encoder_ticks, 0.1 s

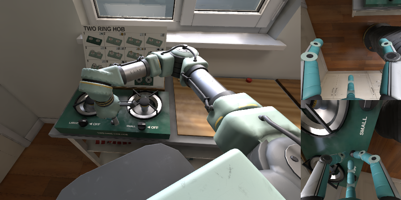R joints 84 17 -87 115 -147 120 109, 438 -23 99, 19 -3 -98, -59 80 -14, 17, tips 0 -15 146, 14 8 147, -16 9 147. L joints 125 64 -103 106 -117 129 -93, 419 370 286, 0 0 -100, 0 -100 0, 142, tips 0 82 147, 71 -41 147, -71 -41 147. Torso joints 308. Base. Head -25 49. Camera 97 -31 561, 59 -28 -75, -43 -90 0
3000,2246,1063,3362,380,3409,3287,17,0,-15,146,14,8,147,-16,9,147,3466,2774,872,3259,719,3514,988,142,0,82,147,71,-41,147,-71,-41,147,308,0,0,2048,1759,2601

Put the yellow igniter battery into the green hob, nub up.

3028,2342,1086,3428,415,3424,3266,33,0,-24,146,20,12,147,-22,13,147,3466,2773,872,3260,720,3515,990,142,0,82,147,71,-41,147,-71,-41,147,309,0,0,2048,1759,2601
